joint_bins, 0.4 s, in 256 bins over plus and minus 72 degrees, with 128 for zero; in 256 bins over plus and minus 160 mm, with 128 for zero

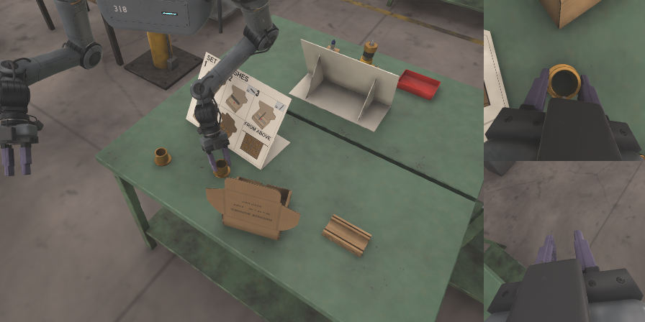R joints -17 10 23 126 -56 -44 36, 453 -296 328, 76 20 -61, 26 -97 0, 32. L joints -41 9 -41 94 59 -26 30, 121 182 39, 42 32 -85, 60 -80 0, 47. Torso joints 719. Base. Camera 923 388 1093, -62 -10 -78, -17 99 1

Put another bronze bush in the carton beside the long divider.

128 128 128 128 128 128 127 86 121 134 124 153 140 123 110 102 129 128 128 128
